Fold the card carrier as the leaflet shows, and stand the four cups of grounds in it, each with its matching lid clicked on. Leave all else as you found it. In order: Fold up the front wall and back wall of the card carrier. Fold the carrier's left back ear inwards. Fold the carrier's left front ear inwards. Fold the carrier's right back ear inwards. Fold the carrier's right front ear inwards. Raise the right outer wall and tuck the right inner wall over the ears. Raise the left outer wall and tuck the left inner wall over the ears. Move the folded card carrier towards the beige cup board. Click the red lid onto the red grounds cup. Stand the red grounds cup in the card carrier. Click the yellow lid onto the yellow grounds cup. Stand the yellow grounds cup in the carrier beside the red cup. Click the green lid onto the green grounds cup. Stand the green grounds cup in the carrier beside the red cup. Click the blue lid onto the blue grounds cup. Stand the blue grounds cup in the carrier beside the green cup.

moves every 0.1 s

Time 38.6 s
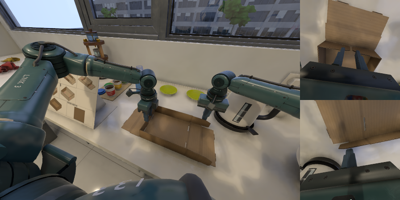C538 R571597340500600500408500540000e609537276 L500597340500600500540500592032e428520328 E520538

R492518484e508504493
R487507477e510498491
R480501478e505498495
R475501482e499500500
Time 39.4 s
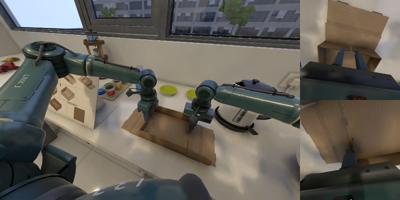C538 R551601329500600500408500540000e607538278 L500597340500600500540500592032e428520328 E520538

R477501520
R483501523
R490501521
R495501517
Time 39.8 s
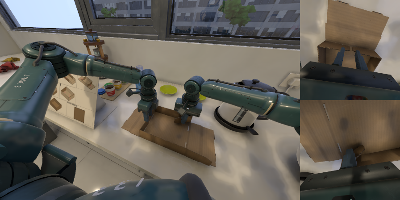C538 R545601337500600499408501540000e597539285 L500597340500600500540500592032e428520328 E520538

R499500514
R500500512
hold
hold
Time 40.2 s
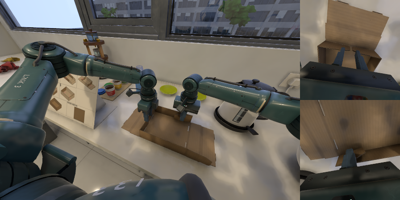C538 R544601341500600500408500540000e594539286 L500597340500600500540500592032e428520328 E520538

R501501495
R501501488
R504501483
R508501481
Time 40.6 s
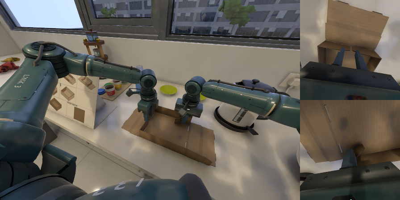C538 R545601335500600500408500540000e598539284 L500597340500600500540500592032e428520328 E520538

R514501481e521495487
R520500481
R523497479
R523493476
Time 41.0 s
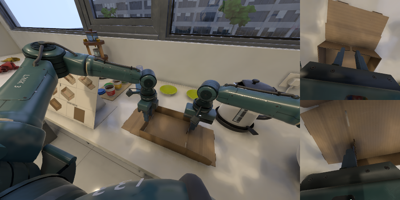C538 R554600326500600500408500540000e608538277 L500597340500600500540500592032e428520328 E520538

R514488471
R505484464500500500500
R497482458
R491481454e511487485
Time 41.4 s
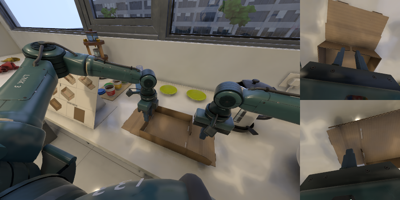C538 R555592308500600501408500540000e617534268 L500597340500600500540500592032e428520328 E520538

R488483453e509486487
R487489455
R487504464
R490519478
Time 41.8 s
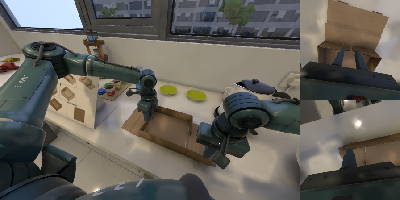C538 R550590290500600501408500540000e620531263 L500597340500600500540500592032e428520329 E520538

R495529491
R501531503
R507522516
R510510526
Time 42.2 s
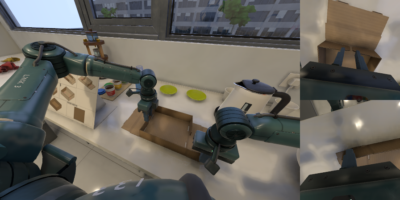C538 R551601293500600500408500540000e620537264 L500597340500600500540500592032e428520328 E520538

R505503531
R498501533e489498514
R490501531e484498519
R483501527e481499521
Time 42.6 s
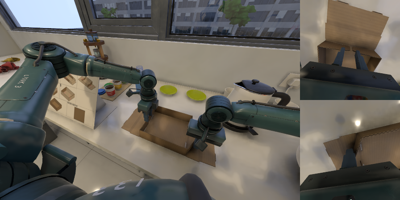C538 R549601306500600500408500540000e616538270 L500597340500600500540500592032e428520329 E520538

R476501522
R472500516
R467501508 L499515501
R466501501
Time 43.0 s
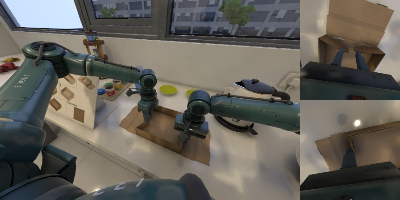C538 R538601311502600499408502540000e606538279 L499596340499600499541501591036e428520329 E520538

R471500497 L499515501
R476500495
R481500494
R484500495
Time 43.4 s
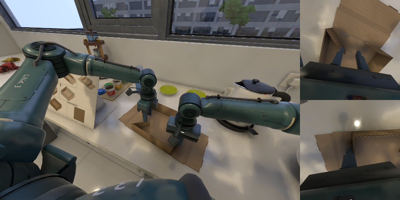C538 R532601308502600500409502541000e601538282 L498597340498600498541502591037e428520329 E520538

R488500497
R492499500
R498499505
R504499509
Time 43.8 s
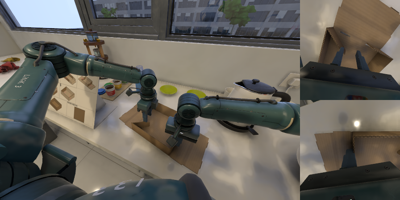C538 R532601308502600500408502540000e600538283 L499597340498600499541502591037e428520329 E520538

R513499513
R519499512
R526501505e518497487
R530501500e520496483
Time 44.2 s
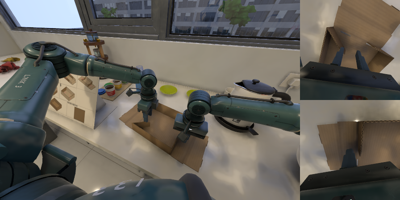C538 R541601311500600500408500540000e606538279 L499597340498600499540502591037e429520329 E520538

R533499499e523497480
R535496499e524497477
R537494499e524495475
R538494498
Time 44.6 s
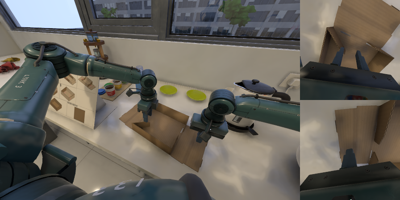C538 R554599311500600501408500540000e616537269 L499597340498600499540502591037e428520329 E520538

R543492496
R546492493
R540493493
R530495495
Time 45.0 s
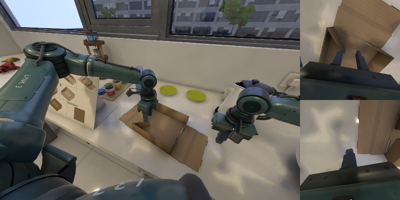C538 R573596308500600501408499540000e626536255 L499597340498600499541502591037e428520329 E520538

R517497498
R505500501
hold
hold
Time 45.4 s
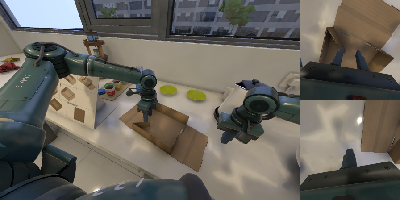C538 R577595307500600500408500540000e628535252 L499597340498600499540502591037e429520329 E520538

hold
hold
hold
R501502502
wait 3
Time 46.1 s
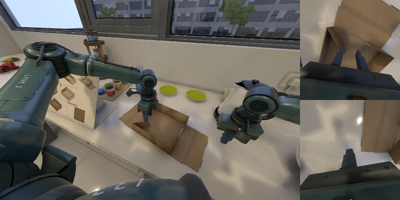C538 R577595307500600500408500540000e627536252 L499597340498600499540502591037e429520329 E520538

R491501497500503500500 L502506501502499498540
R482501492500507500500 L501498500502499498540
R478500490500509500500 L500488499502500498540e495492496
R477500489500510500500e495496510 L499478500501500499540e494489495
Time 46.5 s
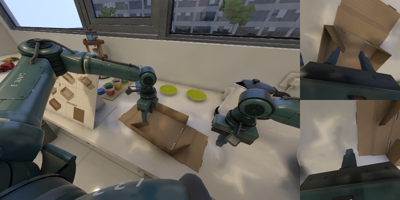C538 R569595303500600500413500549000e626535254 L499593339499600500540501591062e427518327 E520538

R477500489500509500500e494495510 L498474503501501499540e494489495
R480501490500508501500 L496478506501504499540e493491495
R489501494 L491488512500508500532
R496501498499501500500 L488497517500511500500
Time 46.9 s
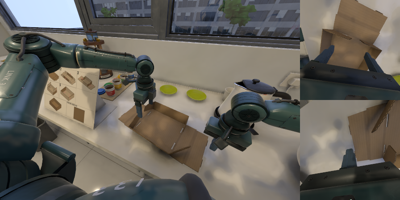C538 R562595300500600501418499557000e624534257 L497585343500600500546500589093e424515325 E520538

L487501517500511500500
L489501515500509500500
L494501509500505500500
L498501503500502500500
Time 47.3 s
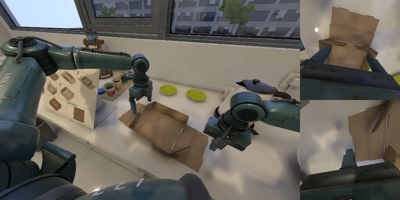C538 R562595300500600500418500557000e624534258 L492585349500600500558500582107e421517325 E520538

hold
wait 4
R500500499
hold
hold
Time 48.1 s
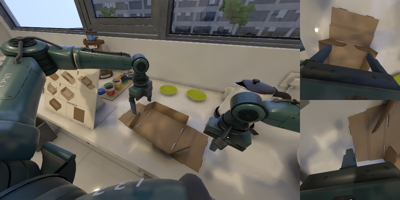C538 R562595300500600500418500557000e624534258 L492585349500600500558500582107e421517325 E520538

hold
R493501496 L508501494
R486503493 L516504488500499500500
R481505491 L518511486
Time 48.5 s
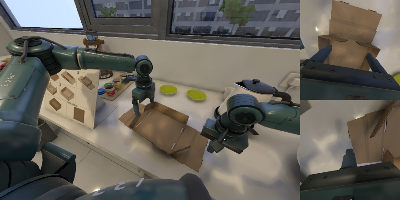C538 R558596298500600500418500557000e623534259 L497587345500600500557500582107e424517326 E520538

R478506489 L515519487e514501505
R477506489 L509527492
R477506490 L504531498
R477506490 L501531500
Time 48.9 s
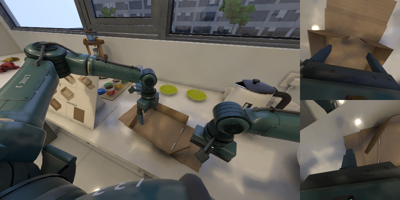C538 R549598293500600500418500557000e618536266 L500597342500600500557500582107e429520328 E520538

R477506490500499501500 L501527500
R478505493 L500520500
R478505497 L500514500
R480504501e484501516 L500511501
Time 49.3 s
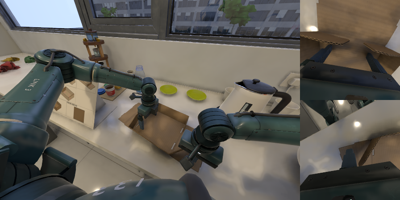C538 R538601290500600500418500557000e612538273 L500607342500600500557500582107e430525330 E520538

R485504504e485500513 L500510501
R493502513e490498508 L500509500
R499501522500500500500e494500505 L500510500
R499500527
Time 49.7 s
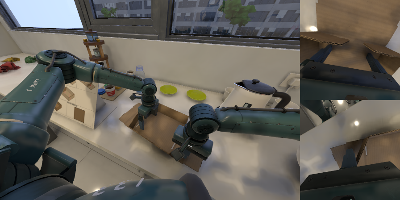C538 R536601297500600500418500557000e608538277 L500607343500600500557500582108e430526330 E520538

R494500528
R488500527
R482500523
R477500517
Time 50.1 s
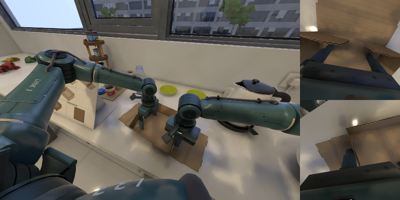C538 R529601308500600500418500557000e601538282 L500607343500600500557500582108e430526330 E520538

R474501511
R475501505
R477500500
R482500497
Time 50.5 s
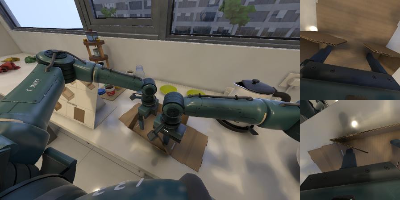C538 R518601309500600500418500557000e591539288 L500607343500600500557500582108e431526330 E520538

R488500497
R491500497
R492500496
hold
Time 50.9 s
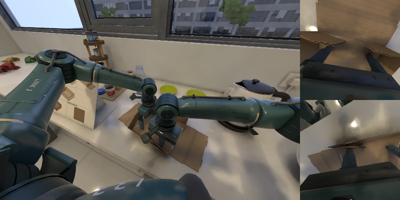C538 R515601307500600500418500557000e587539289 L500607343500600500557500582108e431526330 E520538

R500501500e500495501
R505501504e505496498
R511501506
R515501507
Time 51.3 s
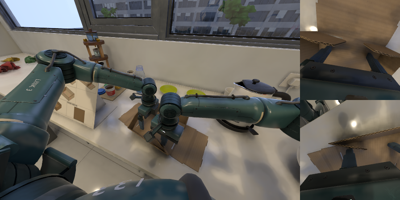C538 R518601309500600500418500557000e589538289 L500607343500600500557500582108e430526330 E520538

R518501506 L500508500
R522501503 L500500500
R524500499 L500489500e498492498
R526498495 L500473500e497484496
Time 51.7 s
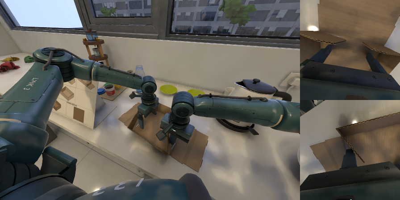C538 R527601309500600500418500557000e597538284 L500603342500600500557500582107e430524329 E520538

R528497493 L500463499
R530497494 L499461500
R532495495 L497464501
R533494494 L490476506
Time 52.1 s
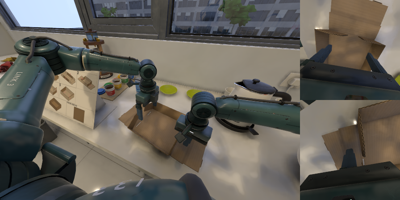C538 R541599306500600500418500557000e608537276 L499587343501600500557500582107e427517327 E520538

R534493493 L483488512
R537492490e525492472 L481496514
R539492486 L483499512e489499495
R533494486 L489500507
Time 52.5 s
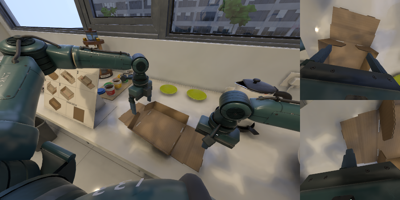C538 R558595301499600500418499557000e620534263 L491585348500600500557500582107e421517324 E520538

R523496490
R512498495
R504499499
hold
hold
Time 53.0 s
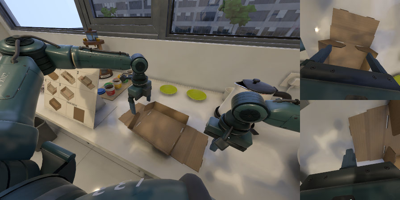C538 R562594299500600500418500557000e624534257 L491585348500600500557500582107e420516324 E520538

hold
L501507500500500500460
L501514500500499500460
L501515500500499500460
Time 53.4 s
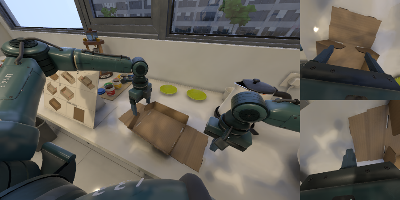C538 R562594299500600500418500557000e624534257 L491589348500600500557500582091e421518325 E520538

L501511499500500500460
L501511498500500500460
L502511498500500500460
L502511498500500500467
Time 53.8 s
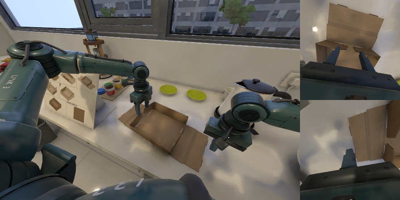C538 R562594299500600500418500557000e624534257 L492592348500600500557500582059e422519326 E520538

L502511498
L502510498
L501508499
L500508500
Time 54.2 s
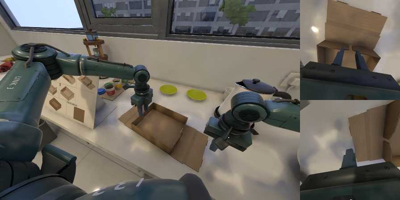C538 R562594299500600500418500557000e624534258 L493596348500600501557499582033e423521326 E520538

L500510500
L500513500
L500516500
L500516500
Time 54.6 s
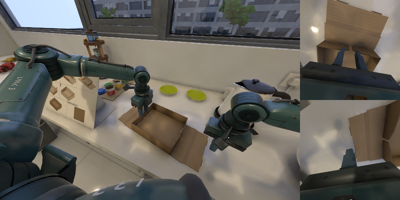C538 R562594300500600500418500557000e624534258 L493597348500600501557499582032e423522327 E520538

hold
hold
hold
R500511501
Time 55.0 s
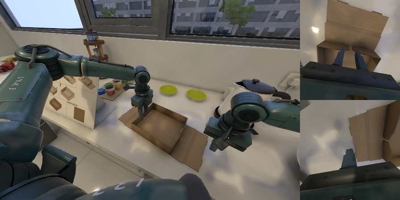C538 R562595300500600500418500557000e624534258 L493597348499600500557500582032e423522327 E520538

R499522501
R499525501
R499522502
R500517502
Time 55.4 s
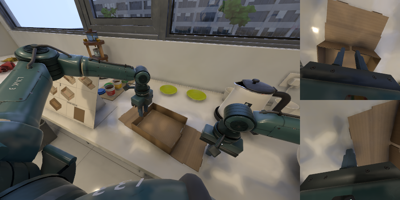C538 R562605300500600500418500557000e624539259 L493597348499600500557500582032e423522327 E520538

R500512501
R500506501
hold
hold
R497502503
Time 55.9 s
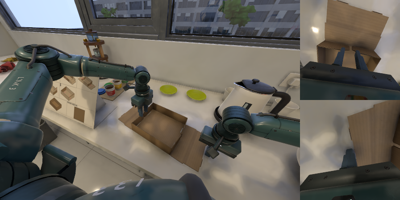C538 R562607300500600500418500557000e624540259 L493597348499600500557500582032e423522327 E520538

R495501505
hold
R498499502
R499496502
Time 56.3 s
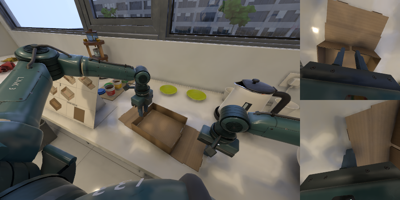C538 R561606300500600500418500557000e623540260 L493597348499600500557500582032e423522327 E520538

R498493502
R498488503
R496484504
R495481504
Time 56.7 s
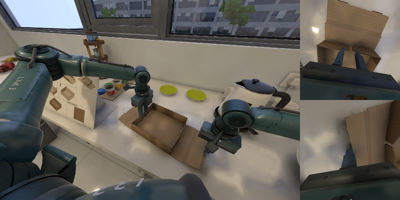C538 R560601301500600500418500557000e622538261 L493597348499600500557500582032e423522327 E520538

R495483504
R498496502
R502510499
R506516497e504504494
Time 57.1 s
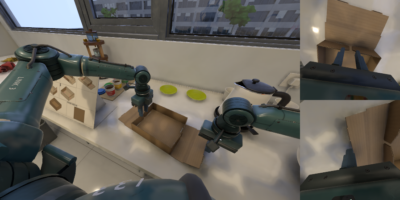C538 R560601301500600500418500557000e622538261 L493596348500600500557501582032e423522327 E520538

R507516497
R505515498
R502514500
R500508501
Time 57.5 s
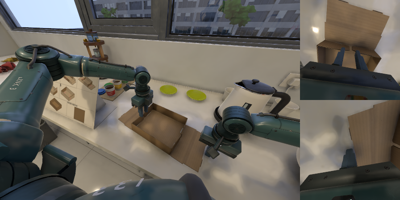C538 R562607300500600500418500557000e624540259 L493597348500600500557500582032e423522327 E520538

R500503501
hold
hold
R497502503
R495502505
